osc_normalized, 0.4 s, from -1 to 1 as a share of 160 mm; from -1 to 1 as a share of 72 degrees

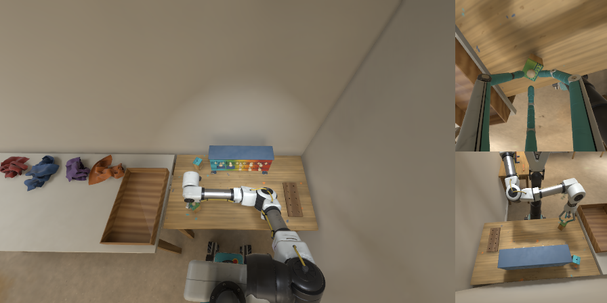R 370 239 944, -6 11 -99, -75 -66 -3, 36, tips 0 -24 199, 21 12 199, -21 12 200. Base. Camera 45 3 2039, 54 4 -84, 8 -100 0

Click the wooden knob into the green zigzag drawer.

[-0.001, 0.011, -0.026, -0.048, -0.037, 0.150, 0.59, 0.000, 0.000, 0.000, 0.000, 0.000, 0.000, 0.000, 0.000, 0.000, 0.000, 0.000, 0.000]
